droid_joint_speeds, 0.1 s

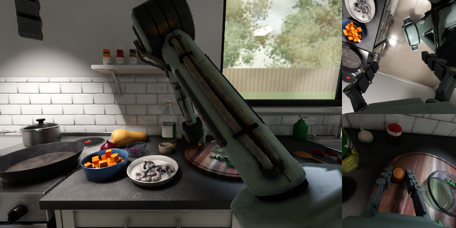R joints 142 -1 132 111 10 -7 26, 507 -643 44, 36 -73 -58, -90 -44 0, 35. L joints 164 -1 -116 57 -16 114 138, 355 -58 374, 0 0 -100, -99 15 0, 116. Torso joints 281. Camera 133 -66 292, 70 -70 -13, -71 -71 0

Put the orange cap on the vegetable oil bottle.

[0.18, -0.07, -0.06, -0.03, -0.06, 0.20, -0.05, 1.00, 0.01, 0.02, 0.00, 0.02, 0.00, -0.01, 0.00, 0.00, 0.001]
